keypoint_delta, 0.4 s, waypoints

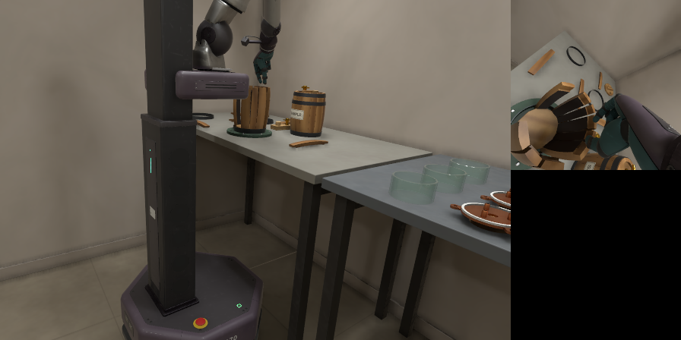R 33 45 1454, 20 97 11, -39 -3 92, 16, tips 15 25 124, 15 68 126, 7 45 63, -10 43 56, -22 41 51. Base. Camera 1073, 2 29 96, 100 -6 0

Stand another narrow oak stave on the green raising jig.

R428487513525491486538491500t500496500i499504500m500498511r500498506l500498508 B500500500
